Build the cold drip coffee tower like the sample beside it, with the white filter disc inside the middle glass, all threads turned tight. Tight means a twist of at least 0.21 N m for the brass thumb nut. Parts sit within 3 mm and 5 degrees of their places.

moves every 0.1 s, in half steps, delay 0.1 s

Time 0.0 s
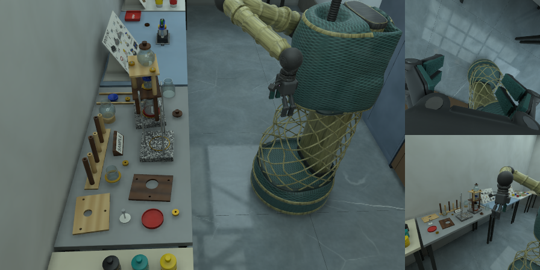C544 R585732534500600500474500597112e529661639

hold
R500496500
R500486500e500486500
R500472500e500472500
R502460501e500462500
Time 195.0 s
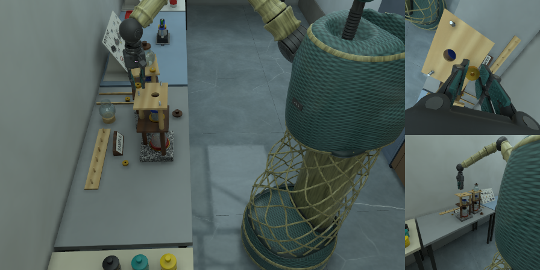C544 R436712544500600500405500470025e511599620

hold
hold
R501498496
hold
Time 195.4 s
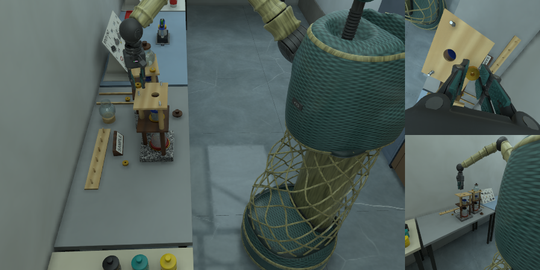C544 R436712544500600500405500470025e511599620

hold
hold
hold
Re492522523
Re484546545
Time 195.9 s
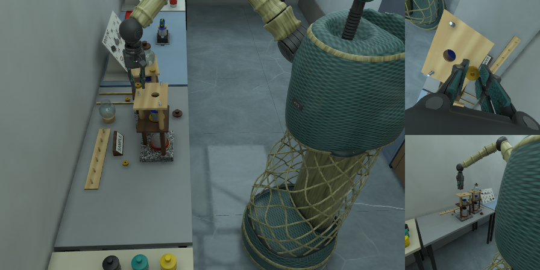C544 R436712544500600500405500470025e510600621

Re481556550
Re481558549
R503500499e481560544
Re482560540
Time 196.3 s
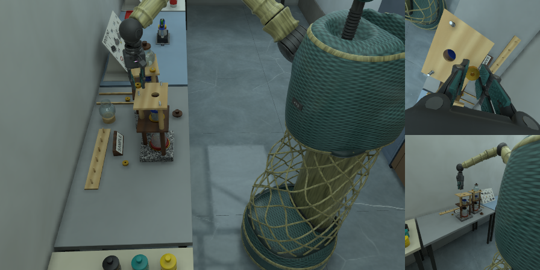C544 R435712544500600500405500470025e506613632

Re481560536
Re482560534
Re483560530
Re485560526
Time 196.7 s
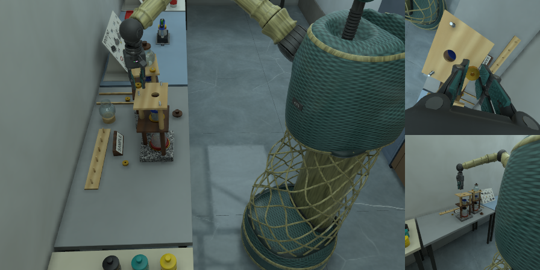C544 R436712544500600500405500470025e503625639

Re488550521
hold
hold
hold
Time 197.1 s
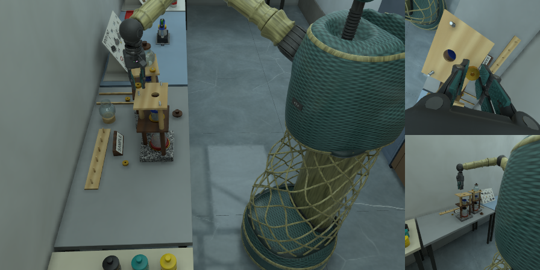C544 R436712544500600500405500470025e501632642

R499512510
R494526519
R494532517
R498526506
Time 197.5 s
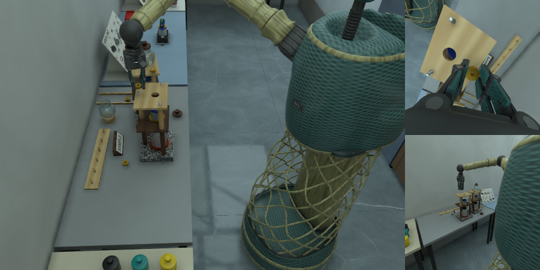C544 R435715547500600500405500470025e501634644

R503520499
R503516497
R503510499
hold
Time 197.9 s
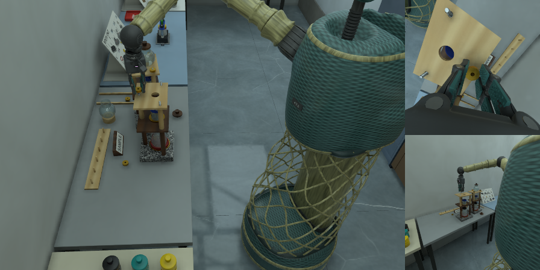C544 R435720547500600500405500470025e501634643

hold
hold
hold
hold
R501506498e496510501
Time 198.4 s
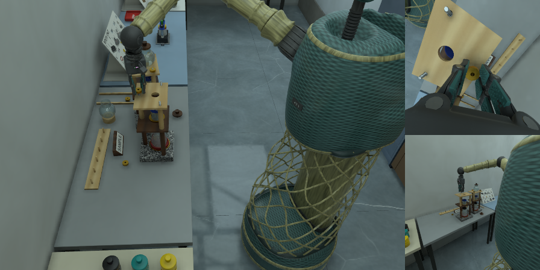C544 R435720547500600500405500470025e501634643

R501512498
R500514500
R501506498
R503502499
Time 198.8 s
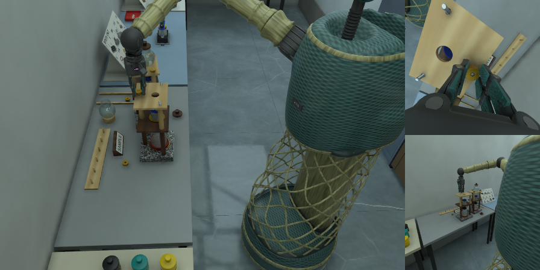C544 R435722547500600500405500470025e500636643

hold
hold
R503504499500542500500
R501504498501586498500e501486492
R501504498501602498500
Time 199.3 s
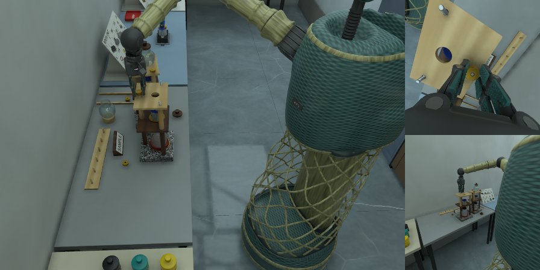C544 R435722547500600500400500490025e500634643

R501504498500606500500e503480491
R501504498500606500500
R501504498500606500500e504480489
R501504498500604500500
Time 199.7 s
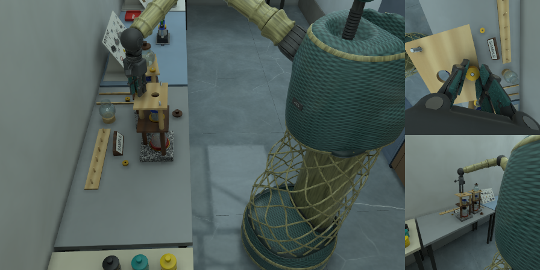C544 R435722547500600500422500563025e501629640

R501504498498606499500e505476487
R501504498500606500500
R501502498500604500500e505474485
R501502498500604500500
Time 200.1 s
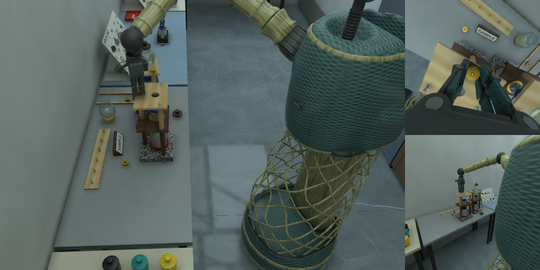C544 R435723547500600500489500599025e502624637

R501502498498598499500e504474482
R501502498500562500500
R501502498500522500500
hold
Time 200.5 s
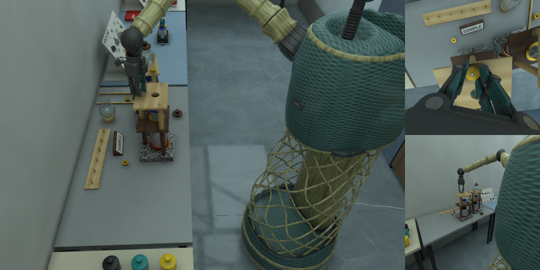C544 R435723547500600500544500590025e503619634

hold
R501502498500542500500e503490492
R501502498498584499500
R501502498498598499500e507466475
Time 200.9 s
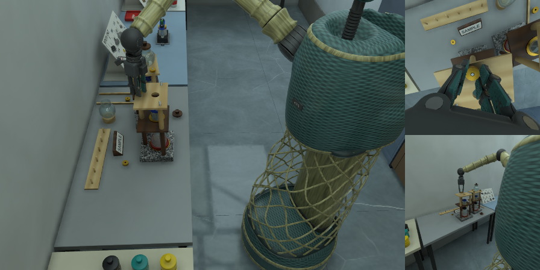C544 R435723547500600500563500578025e504616632

R501502498500598500500e506466470
R501502498500598500500
R501502498500600500500e510460463
R501502498500600500500
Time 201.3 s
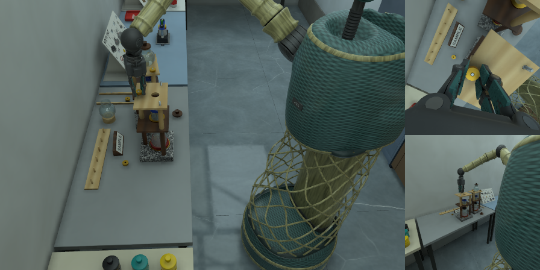C544 R435723547500600499599500516025e506608626

R501504498500594500514e508462458
R501504498500558500500
R499502497500520500500
R500498500
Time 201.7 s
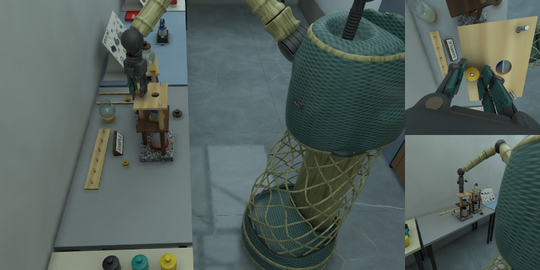C544 R435723547500600499593500462039e507603620

R502498501502500501500
hold
R501498498500500500500
hold
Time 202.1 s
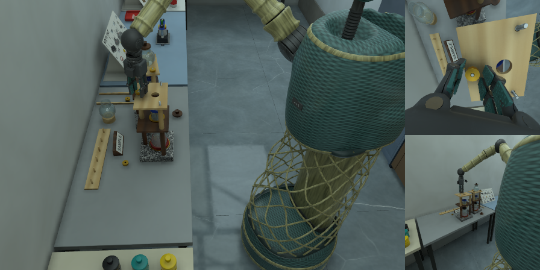C544 R435723547499600500592500462039e507602620

R500498500
hold
hold
hold
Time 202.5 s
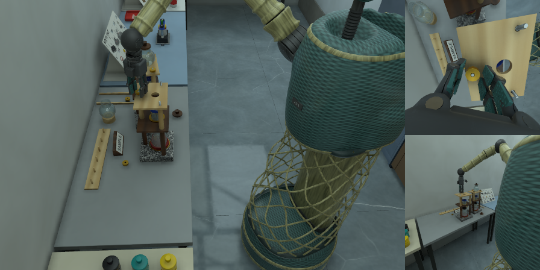C544 R435723547500600499592500462039e507603620

hold
hold
R501498498500456500500e495520521
R503498499500412500500e490540541
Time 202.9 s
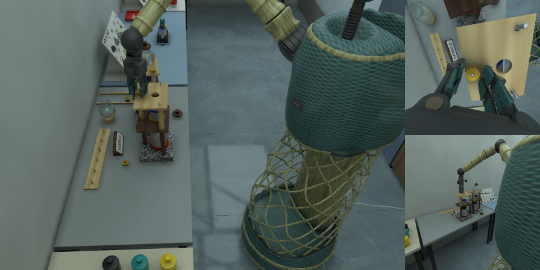C544 R435723547500600500594500466039e507604621

R502500501500398500500e489546545
R502502501500396500500e488544540
R501500498500394500500e490542537
R503498499500394500500e490542535
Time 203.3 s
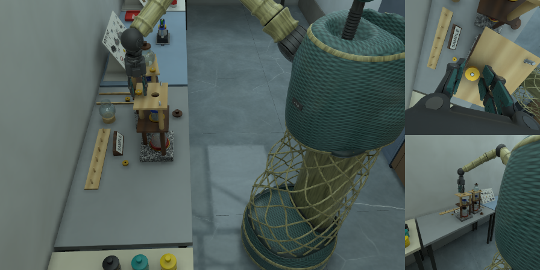C544 R435723547500600499587500550039e505614630

R503498499500396500500
R502500501499396502500e493536527
R500500500499396502500e493538525
R501498498500396500500e493536521
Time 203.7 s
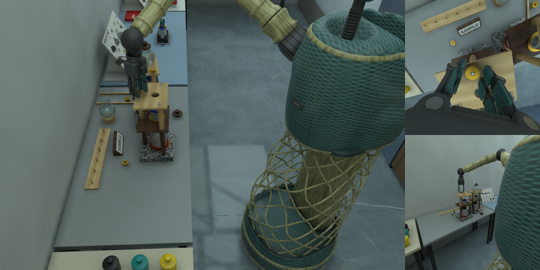C544 R435723547500600499535501594039e503622636

R503500499502396501500
R503500499500396500500e494528517
R503498499500396500500
R503498499500396500500e495528515
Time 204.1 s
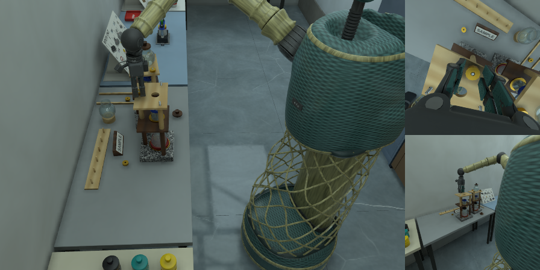C544 R435723547500600499450501587039e502628640

R501498498499394502500
R500500500499396502500e495526513
R503498499500396500500
R503500499500396500500e495522509
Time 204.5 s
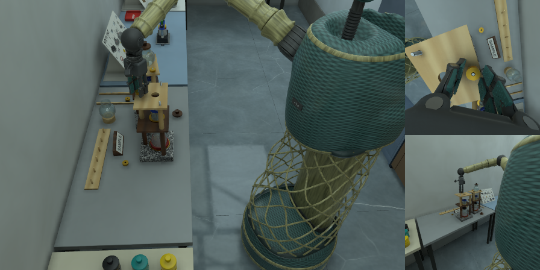C544 R435722547500600499406500535039e501633642

R501500498500396500500
R501500498500396500500e497522509
R501498498499396502500
R502500501499394502500
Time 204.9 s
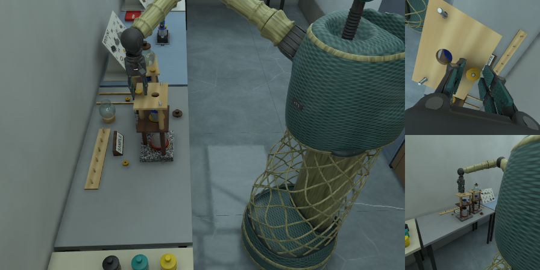C544 R435723547500600499413500450039e500637644

R503498499500394500500e497518508
R503500499502396501500
R501500498499396502500
R501500498500396500500e497518508
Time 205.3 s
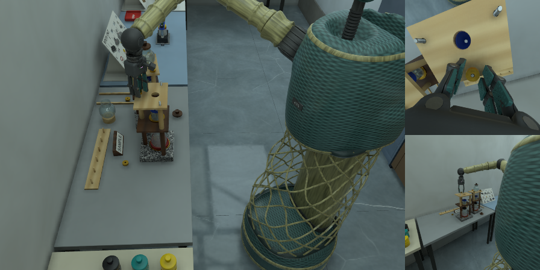C544 R435723547500600500465500406039e500640645

R500498500500396500500
R500500500500394500500
R503500499499396502500e500514506
R503500499499402502500
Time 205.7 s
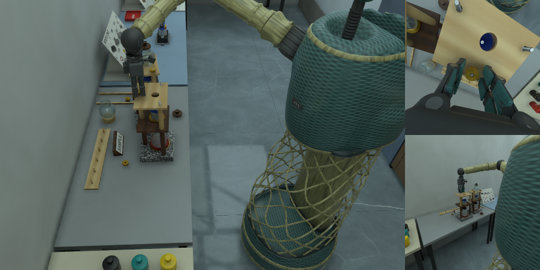C544 R435723547500600500542500409039e499644647

R500498500500440500500
R501498498500478500500
hold
R501498498500500500461
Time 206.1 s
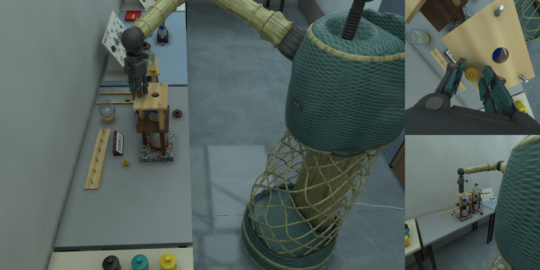C544 R435723547500600499572500431039e499644647

hold
hold
hold
hold
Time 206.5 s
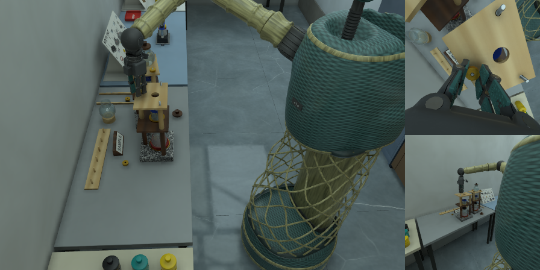C544 R435722547500600499572500431025e499644647

hold
R505500498500544500500e500500500
R505500498501588498500
R505500498501604498500e501488496
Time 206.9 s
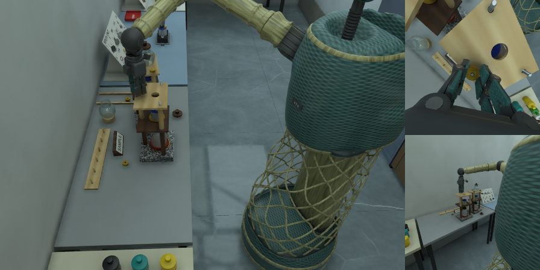C544 R435722547500600499547500412025e499643646

R505500498501606498500
R504500499501606498500e501488496
R504500499501606498500
R504500499500606500500e502488494
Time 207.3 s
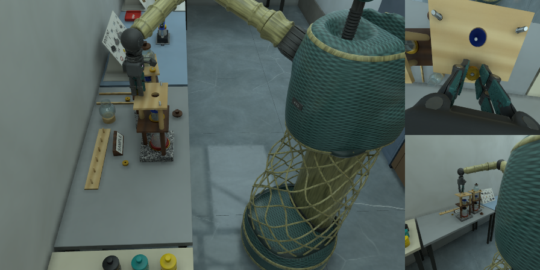C544 R435723547500600500472500404025e499641645

R503500499500606500500
R503500499499606497500
R503500499499606497500e502486494
R503500499500604500500
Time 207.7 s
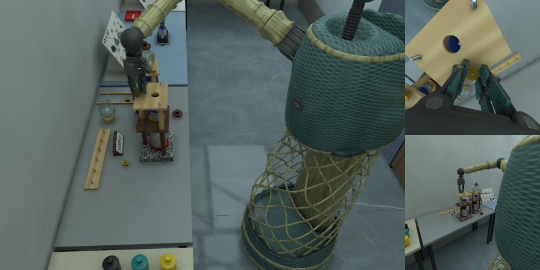C544 R435723547500600499412500453025e500637644

R504500499500604500500e502486494
R503500499501604498500
R503500499501604498500e503480491
R504500499501604498500
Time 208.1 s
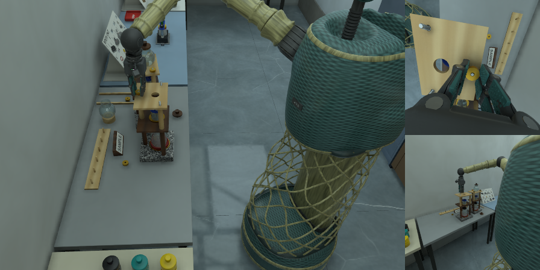C544 R435723547500600499404500528024e501633642

R504500499501604498500e503480491
R504500499501604498500
R504500499498604499500e504478489
R503500499500604500500
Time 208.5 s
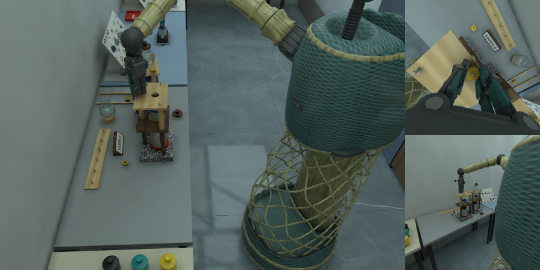C544 R435723547499600499461500592024e502628640

R503500499501604498500e505476487
R503500499499604497500
R503500499499606497500e506472483
R503500499500604500500
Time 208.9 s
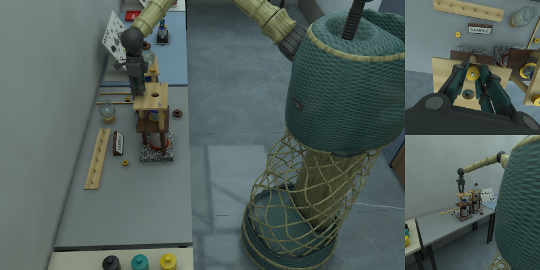C544 R435723547500600499528501596024e503622636

R503500499500604500500e509466480
R503500499500608500500e508468477
R503500499501610498500
R503500499498610499500e509458467
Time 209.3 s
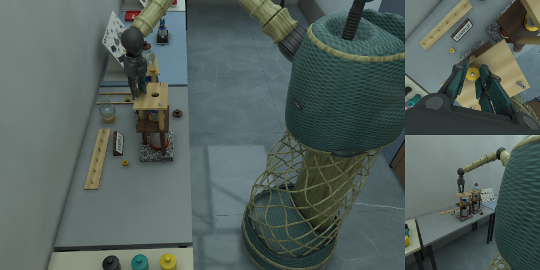C544 R435723547500600499589501547024e505614630

R503500499500610500500e510458465
R503500499501604498514
R503500499500568500500e507472473
R501498498500526500500
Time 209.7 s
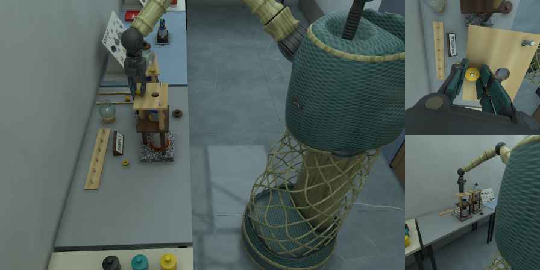C544 R435723547499600499598500478039e507606624

R502498501500504500500
hold
R501500498
hold
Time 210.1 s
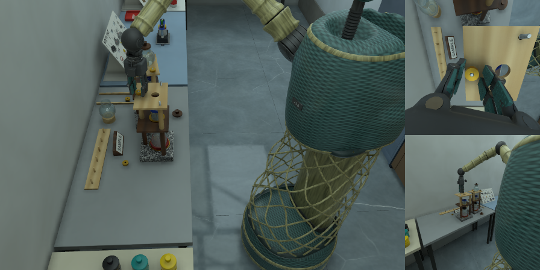C544 R435723547499600499597500477039e507606624

hold
hold
hold
hold
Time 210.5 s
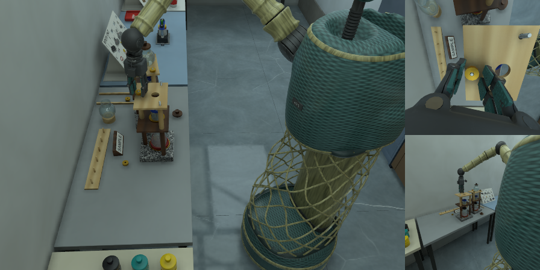C544 R435723547499600499597500477039e507606624

hold
R500500500
hold
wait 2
R503498499500456500500
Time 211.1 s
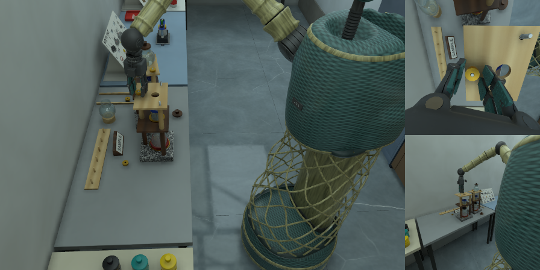C544 R435723547499600499597500477039e507606624

R503498499500410500500e492538535
R502500501500392500500e490548543
R499500502502392501500e489546539
R500498500502392501500
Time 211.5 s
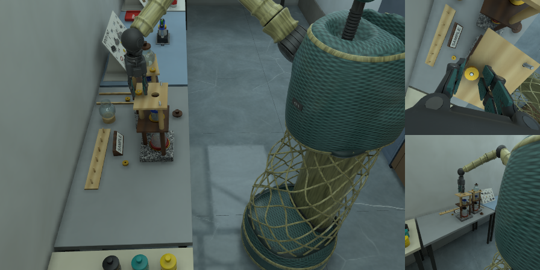C544 R435723547500600500583500557039e505614631

R501498496500392500500e490540528
R503498497500392500500
R502502501500392500500e493536525
R500500500500394500500
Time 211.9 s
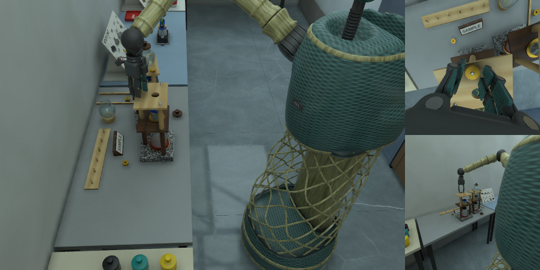C544 R435723547500600500526501597039e503622637

R501500498500396500500e494532519
R501498498499396502500
R503500499499396502500e495528515
R503498499500398500500
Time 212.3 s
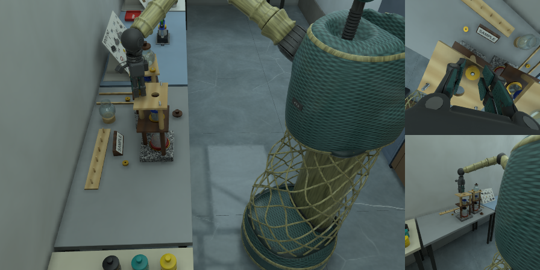C544 R435723547500600499442501581039e502628641

R501500498500398500500e494526511
R501500498502398501500
R502500501501396503500e496524511
R503498499499396502500
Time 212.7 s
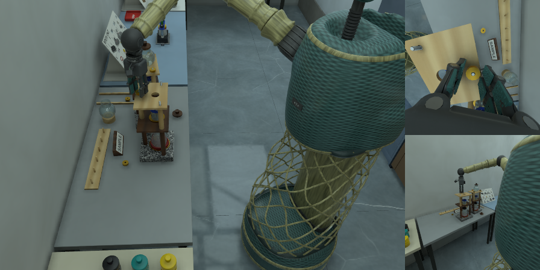C544 R435723547499600500404500527039e501633643

R503500499500396500500e497522509
R501500498500398500500
R499500497500398500500e496520507
R500498500500398500500
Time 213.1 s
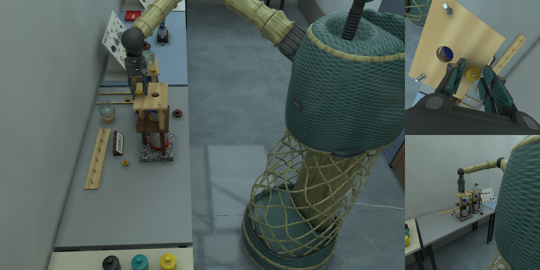C544 R435723547500600499417500444039e500638644

R502500501500396500500e497518508
R503500499499396502500
R501498498499398502500e498516506
R501498498502398501500
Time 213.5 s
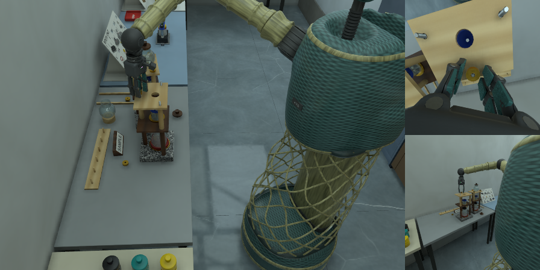C544 R435723547500600499472499404039e500641646

R501500498502398501500e497514503
R501500498500396500500
R502500501500396500500
R502498501500404500500e498514506
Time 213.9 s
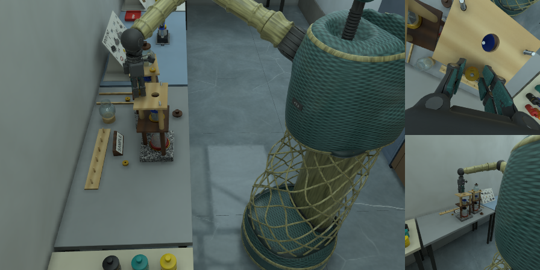C544 R435723547500600500547500412039e499643646

R503498499500440500500
R501500498
hold
R501500498500500500461
